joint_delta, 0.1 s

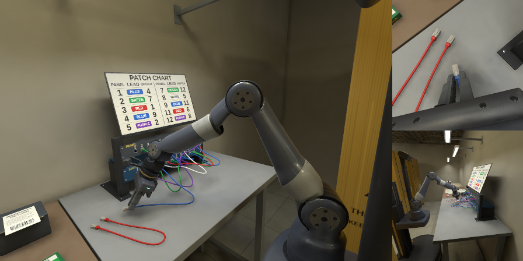R joints -23 39 78 26 39 -60, 581 287 888, 29 42 -86, 90 -43 9, 10. Torso joints 404. Base. Camera -26 585 1298, 67 -71 -22, -74 -68 -3

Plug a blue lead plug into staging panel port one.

R501465472451549586490
